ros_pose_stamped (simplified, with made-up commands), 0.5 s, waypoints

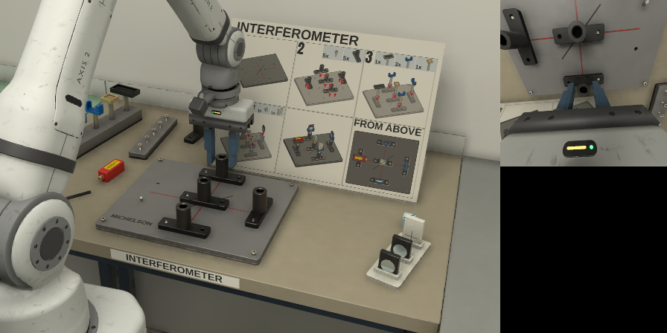R 554 -110 59, 1 0 -100, 8 100 0, 34. Base. Camera -489 -426 670, 84 21 -50, 25 -97 1
pose: {position: {x: 0.5535, y: -0.1097, z: 0.0594}, orientation: {x: 0.040, y: 0.999, z: 0.000, w: 0.003}}
gripper: {position: 0.0336}
base: {forward: 0.0000, left: 0.0000, turn_left: 0.000}

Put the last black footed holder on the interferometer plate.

pose: {position: {x: 0.5752, y: -0.0971, z: 0.1205}, orientation: {x: 0.134, y: 0.991, z: 0.000, w: 0.003}}
gripper: {position: 0.0376}
base: {forward: 0.0001, left: 0.0000, turn_left: 0.000}
